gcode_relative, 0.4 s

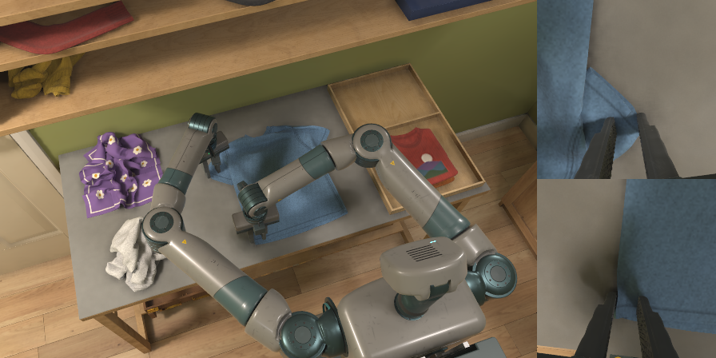R 446 239 814, 0 0 -100, 0 -100 0, 27. L 720 314 815, 0 0 -100, -27 96 0, 27. Base. Camera -106 368 2191, 47 -14 -87, -30 -95 -1

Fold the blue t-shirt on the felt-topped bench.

T1 G91 G1 X-0.1 Y0.1 Z0.6 A0.3 B0.2 C0.0 S20.3
T2 G91 G1 X0.2 Y-0.7 Z0.5 A0.0 B0.0 C0.0 S20.5
